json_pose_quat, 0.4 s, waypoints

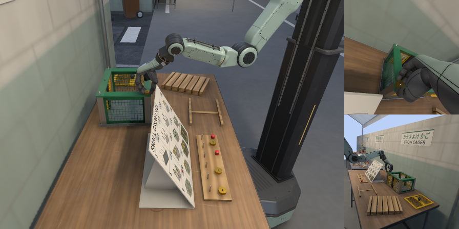R 732 -140 196, 0 0 -100, 69 -73 0, 18, tips 16 36 148, 32 72 149, 8 75 150, -13 52 68. Base. Camera 1057 838 737, -35 -76 -55, -91 41 3
{"arm": {"position": [0.732, -0.140, 0.196], "rotation": [0.000, 0.930, 0.368, 0.000], "gripper": 0.018, "thumb": [0.016, 0.036, 0.148], "index": [0.032, 0.072, 0.149], "middle": [0.008, 0.075, 0.150], "ring": [-0.013, 0.052, 0.068]}, "base": [0.000, 0.000, 0.000]}

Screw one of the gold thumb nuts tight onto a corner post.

{"arm": {"position": [0.731, -0.142, 0.195], "rotation": [-0.003, 0.970, 0.241, 0.000], "gripper": 0.003, "thumb": [0.030, 0.060, 0.140], "index": [0.029, 0.063, 0.146], "middle": [0.007, 0.059, 0.143]}, "base": [0.000, 0.000, 0.001]}
